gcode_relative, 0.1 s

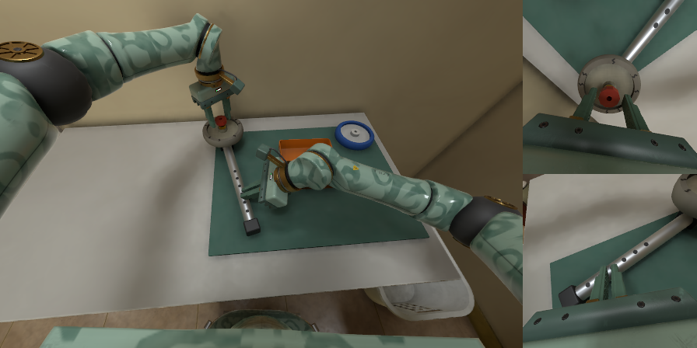R 451 46 54, 7 73 -68, 100 -9 1, 7. L 669 136 118, 0 0 -100, -69 72 0, 46. Base. Camera 197 1 509, 57 1 -82, 2 -100 0

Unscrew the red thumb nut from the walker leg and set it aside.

T1 G91 G1 X0.0 Y0.0 Z0.0 A0.0 B0.0 C0.0 S8.5
T2 G91 G1 X-0.4 Y-0.2 Z-0.1 A0.0 B0.2 C-6.5 S45.8
